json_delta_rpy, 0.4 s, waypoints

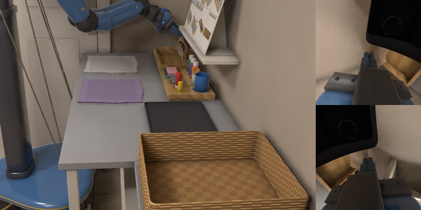R 671 119 167, 82 0 -57, 57 0 82, 4. L 671 243 167, 82 -1 -57, -57 0 -82, 4. Base. Camera 370 -1666 624, 11 90 -42, 99 -10 4

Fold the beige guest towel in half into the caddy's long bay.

{"right": {"position": {"x": 35.9, "y": -0.4, "z": -19.6}, "rotation": {"roll": 0.0, "pitch": -0.2, "yaw": 0.0}, "grip": 0.01}, "left": {"position": {"x": 34.9, "y": -0.7, "z": -20.1}, "rotation": {"roll": 0.1, "pitch": -0.2, "yaw": 0.1}, "grip": 0.00}}
